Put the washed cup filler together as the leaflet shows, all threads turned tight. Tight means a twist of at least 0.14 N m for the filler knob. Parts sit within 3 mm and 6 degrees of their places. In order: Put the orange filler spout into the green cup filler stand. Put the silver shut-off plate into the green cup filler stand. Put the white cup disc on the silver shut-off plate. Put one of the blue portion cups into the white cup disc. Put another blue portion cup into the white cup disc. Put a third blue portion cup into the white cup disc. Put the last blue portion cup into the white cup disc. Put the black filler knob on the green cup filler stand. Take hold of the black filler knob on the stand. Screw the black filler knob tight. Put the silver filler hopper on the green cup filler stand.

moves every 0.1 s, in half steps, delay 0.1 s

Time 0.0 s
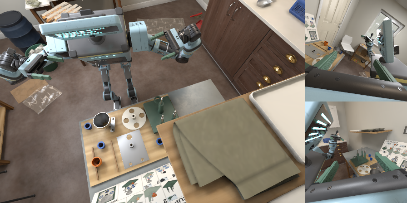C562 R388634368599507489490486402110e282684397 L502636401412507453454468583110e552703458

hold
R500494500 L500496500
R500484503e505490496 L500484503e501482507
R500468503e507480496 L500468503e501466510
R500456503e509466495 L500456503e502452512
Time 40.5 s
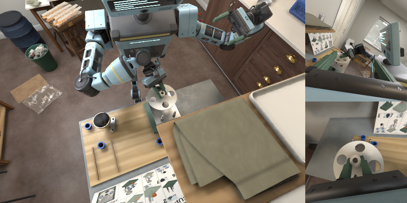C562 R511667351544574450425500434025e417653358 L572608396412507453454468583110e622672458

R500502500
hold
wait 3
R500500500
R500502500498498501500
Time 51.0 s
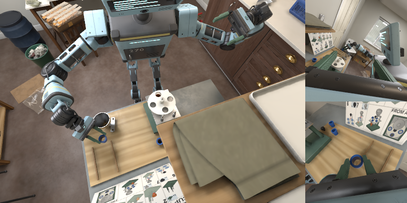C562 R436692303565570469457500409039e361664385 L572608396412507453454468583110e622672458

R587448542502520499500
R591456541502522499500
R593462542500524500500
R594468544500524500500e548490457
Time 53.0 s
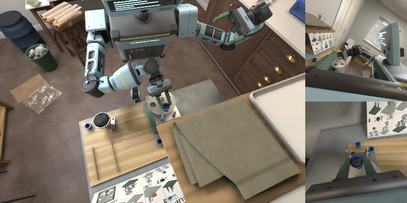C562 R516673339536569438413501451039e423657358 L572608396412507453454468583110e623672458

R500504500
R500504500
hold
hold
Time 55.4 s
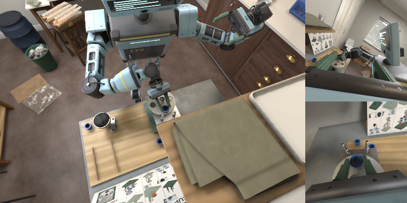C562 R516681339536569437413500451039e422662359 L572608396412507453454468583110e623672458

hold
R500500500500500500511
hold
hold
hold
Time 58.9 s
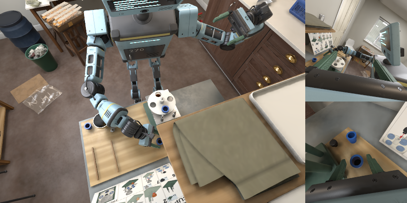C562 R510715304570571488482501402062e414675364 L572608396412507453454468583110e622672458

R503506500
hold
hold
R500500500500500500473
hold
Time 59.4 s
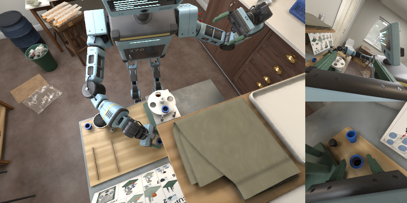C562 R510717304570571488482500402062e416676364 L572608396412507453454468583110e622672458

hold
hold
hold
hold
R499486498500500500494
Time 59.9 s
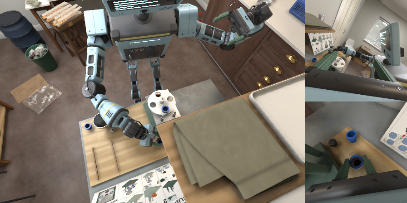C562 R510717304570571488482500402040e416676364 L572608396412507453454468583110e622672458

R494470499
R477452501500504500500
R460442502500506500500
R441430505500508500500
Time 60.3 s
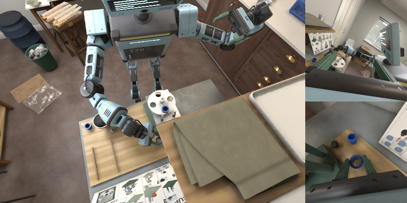C562 R508711304569571487481500402040e412673363 L572608396412507453454468583110e622672458

R430422509500510500500
R429416518500514500500
R438414526500514500500
R458416540500514500500
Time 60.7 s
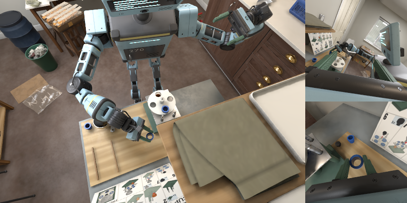C562 R494695306568571481473500404040e397667364 L572608396412507453454468583110e622672458

R477422556502514499500
R499428574502516499500
R515438584501516502500
R529452591501514502500
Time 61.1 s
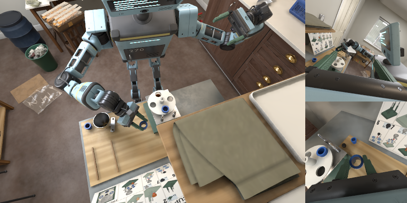C562 R489678318566570473462500407040e386660366 L572608396412507453454468583110e622672458

R536466590500514500500e512476490
R536482584502512499500
R533496574502508499500
R526508556500506500500
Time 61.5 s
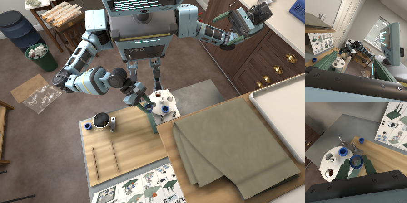C562 R495670337562571467453500412040e388655364 L572608396412507453454468583110e622672458

R519520541500504500500
R511524522
R504524507
R501518502501502502500
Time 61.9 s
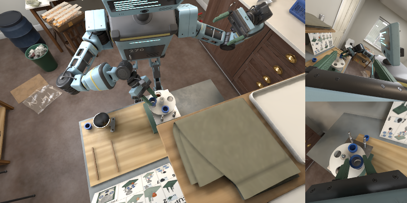C562 R500673346562570465450500413040e392657363 L572608396412507453454468583110e623672458

R500510500
R500504500500500500500
R499504498
R500504500
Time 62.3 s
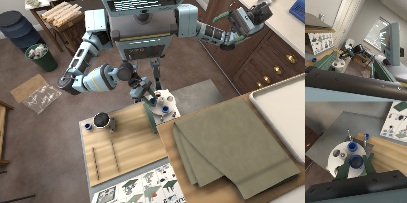C562 R500675346561571465449500414040e392659364 L572608396412507453454468583110e623672458

R500502500
R500502500
hold
hold
hold
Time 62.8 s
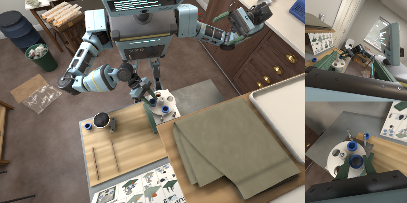C562 R500676346561571465449501414040e392659364 L572608396412507453454468583110e623672458

hold
R500502500
R501504502
R501506502
R501508502
R500508500
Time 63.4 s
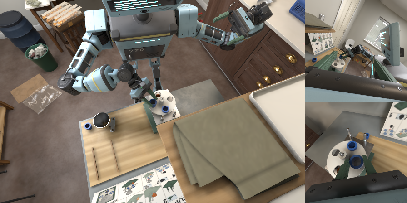C562 R500677346561571464449500414040e392660364 L572608396412507453454468583110e623672458

R500508500
R500508500
R500510500
R500510500
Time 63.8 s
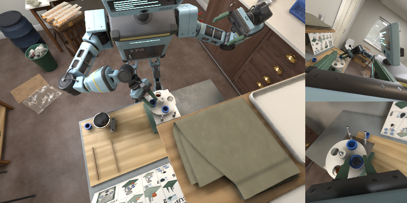C562 R500679346561571465449501414040e392661364 L572608396412507453454468583110e623672458

R498510501
R498510501
R500512503
R501512502
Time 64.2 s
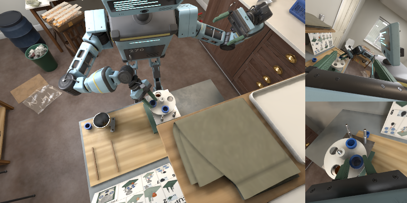C562 R500681347561571465449501414040e391662365 L572608396412507453454468583110e623672458

R500508500
R500504500
hold
hold
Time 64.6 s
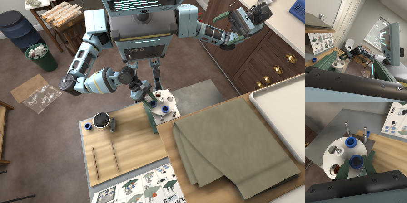C562 R500683347561571465449501414040e391663365 L572608396412507453454468583110e623672458

hold
R500500500500500500510
hold
hold
hold
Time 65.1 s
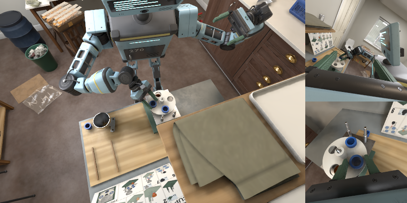C562 R500683347561571465449501414050e391663365 L572608396412507453454468583110e623672458

R496492501
R490480503
R473470502e477474504
R453468497
R433474491
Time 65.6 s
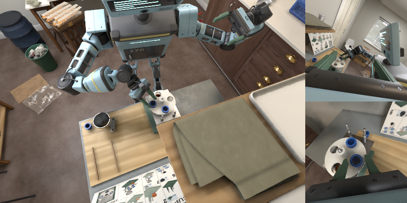C562 R497679347561571465449501414050e389661365 L572608396412507453454468583110e623672458

R412484485500502500500
R398494481500508500500
R393500478501516502500e412484560
R393504475501524502512e418482564
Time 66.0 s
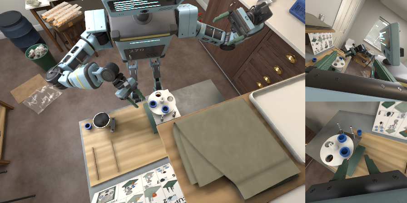C562 R479675344560571463447500415050e372658374 L572608396412507453454468583110e623672458

R393508472500528500500e424484568
R393512475498530501500
R391512476498532501500
R390516477500534500500
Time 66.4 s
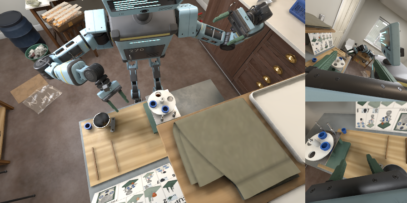C562 R456677339551571452432500427062e356654388 L572608396412507453454468583110e622672458

R391518476500534500500
R391522476500534500500
R391526479500536500500
R392530480498534501500
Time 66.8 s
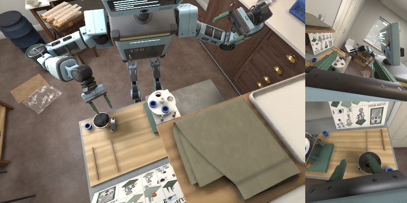C562 R433681334538571440416500447062e345650405 L572608396412507453454468583110e622672458

R394534482498532501500
R401542484500530500500
R410550486501528502500
R430558491501524502500
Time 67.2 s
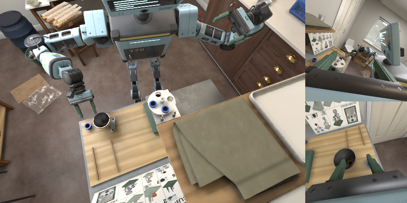C562 R410688330522571433405500468062e339645418 L572608396412507453454468583110e622672458

R454562494500518500500
R476562496500512500500
R492558496
R499546498498502501500
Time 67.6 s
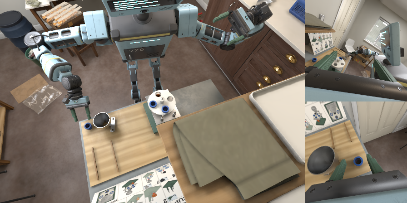C562 R399701329513571431402500482062e339645421 L572608396412507453454468583110e622672458

R500530500
R500516500
hold
R501502502
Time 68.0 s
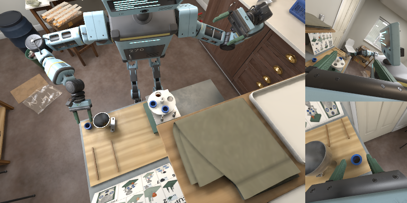C562 R399708329512571430401500483062e339647419 L572608396412507453454468583110e622672458

hold
hold
R504512489502502499500
R507524481
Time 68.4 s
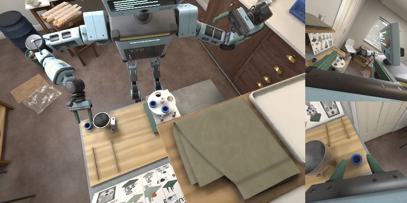C562 R399709329512571430401499483062e339647419 L572608396412507453454468583110e622672458

R509530482
R504528489
R502522493
R501516494
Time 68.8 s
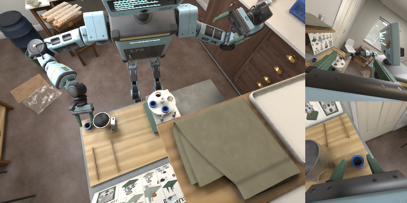C562 R400714326512571431401500484062e341651415 L572608396412507453454468583110e622672458

hold
hold
R500500500
R500500500500500500473
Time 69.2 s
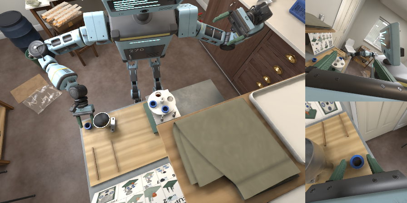C562 R400716325512571431401500484062e341653414 L572608396412507453454468583110e622672458

hold
hold
hold
hold
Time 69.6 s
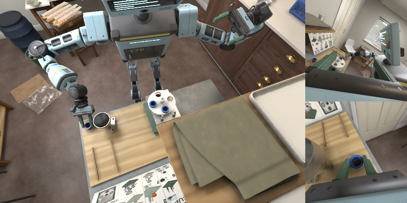C562 R400716325512571431401500484039e341653414 L572608396412507453454468583110e622672458

hold
R500500500500500500495
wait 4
R500486500
R500470500
R500450500500496500500
R504434502500490500500
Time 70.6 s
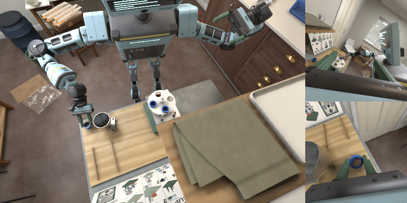C562 R401712325512571431401500483039e341651415 L572608396412507453454468583110e622672458

R508416501500484500500
R517404499500478500500
R531400500500474500500
R547404503502472499500
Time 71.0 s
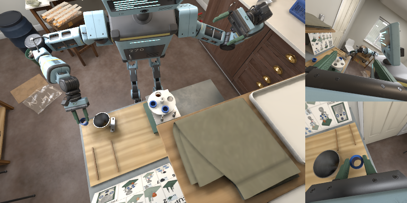C562 R403693325521571433404500471039e339646418 L572608396412507453454468583110e622672458

R565416509502470499500
R581428513500470500500e512508458
R593442518500468500500e519506448
R599450522500466500500
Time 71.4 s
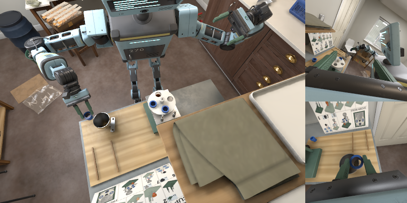C562 R418676327535571439413500450039e341646413 L572608396412507453454468583110e622672458

R601460525500464500500
R606464526500464500500
R607468528500464500500
R605474529502462499500
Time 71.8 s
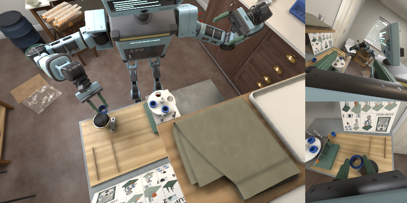C562 R440667332549571450429500429039e347648400 L572608396412507453454468583110e623672458

R605476529500462497500
R607480531500464500500e557502431
R608482532500464500500
R606484534500464500500
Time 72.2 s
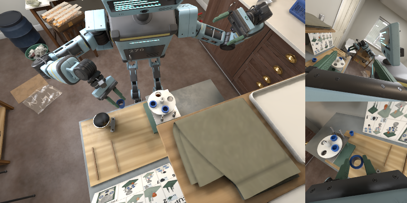C562 R463662339561571466451500413039e359650384 L572608396412507453454468583110e623672458

R605488532500464500500
R605488532500464500500
R606490534499466498500
R606494534499466498500
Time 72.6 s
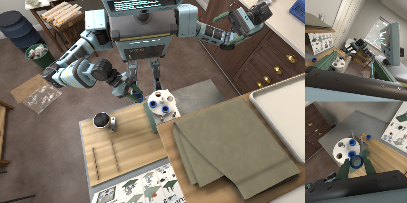C562 R486660346568571484477500403039e376650370 L572608396412507453454468583110e623672458

R605498532500468500500e590496461
R602504532502470499500
R597510529502474499500
R590520527500476500500
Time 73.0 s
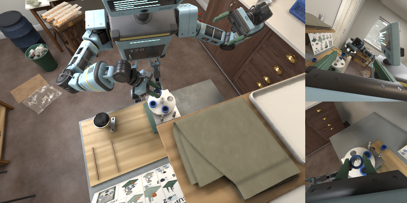C562 R508660352570571500500500400039e396650361 L572608396412507453454468583110e622672458

R574528519499480498500
R554540515499486498500
R533546509500490500500
R517546504500490500500
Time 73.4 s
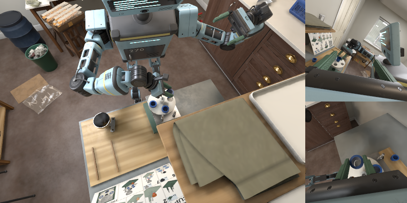C562 R523667356570571509513500401039e411654358 L572608396412507453454468583110e622672458

R504538502
R500526500
R500514500
R500510500
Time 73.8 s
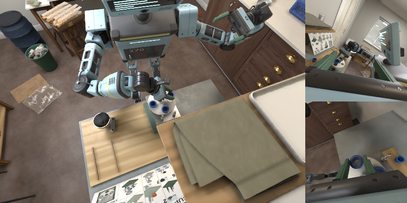C562 R524674357569571512517500401039e413658359 L572608396412507453454468583110e622672458

hold
R499504498
R500502500
R500504500
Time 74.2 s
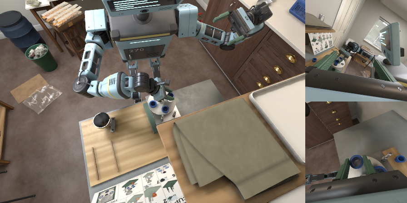C562 R524675357569571512517500401039e412659359 L572608396412507453454468583110e622672458

hold
hold
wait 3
R500502500
R501506502
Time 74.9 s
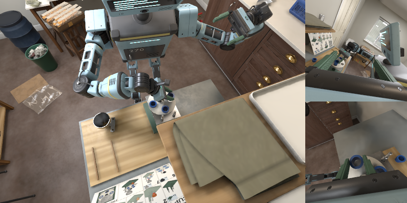C562 R524675357569571512517500401039e412659359 L572608396412507453454468583110e622672458

R501508502501500502500
R500508500
R500508500
R500508500
